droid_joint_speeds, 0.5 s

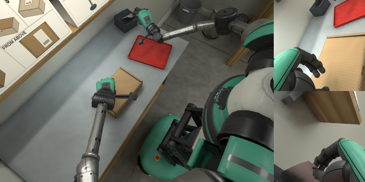R joints 55 49 -84 74 -48 -63 124, 666 -385 143, 79 -39 -47, 46 -12 88, 0, tips 15 43 123, 23 54 125, 6 53 124, -10 42 56, -22 42 51. L joints 105 53 -124 112 75 -24 17, 470 104 137, 4 -6 -100, -65 76 -7, 26, tips 15 -24 124, 23 -66 125, 6 -64 125, -10 -40 66, -22 -39 60. Torso joints 318. Base. Camera 227 320 814, 20 -38 -90, -83 -55 5

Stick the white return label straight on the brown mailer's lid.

[0.02, 0.20, 0.06, 0.37, 0.11, -0.06, -0.19, 1.00, 0.000, 0.000, 0.000, 0.000, 0.000, 0.000, 0.000, 0.000, 0.000, 0.000, 0.000, 0.000, 0.000, 0.000, 0.000, -0.38, 0.00, 0.54, -0.53, 1.38, -0.48, -2.01, 0.92, 0.000, -0.015, 0.000, 0.000, 0.016, 0.000, 0.000, 0.016, 0.000, 0.000, 0.000, 0.000, 0.000, 0.000, 0.000, -0.003, 0.000, 0.000, 0.000]
